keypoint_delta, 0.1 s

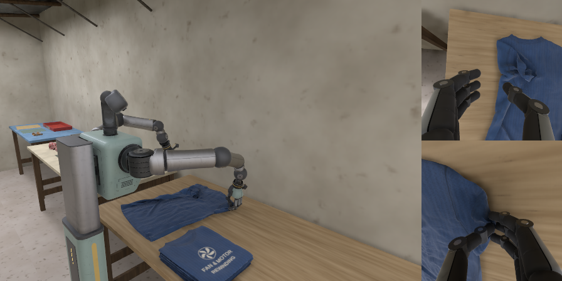R 132 768 1435, -18 97 17, 71 24 -67, 0, tips 0 -4 141, 23 4 144, 0 13 147, -23 3 143. L -241 619 1730, 32 93 20, 70 -9 -71, 40, tips 0 29 145, 23 -28 147, 0 -28 147, -23 -29 146. Base. Camera 804, 0 24 97, 100 -1 0

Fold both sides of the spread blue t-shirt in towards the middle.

R500500500t500507496i500499499m500489496r500500501 L462495518512495490507502497t500500500i500500500m500499500r500499500 B500500500
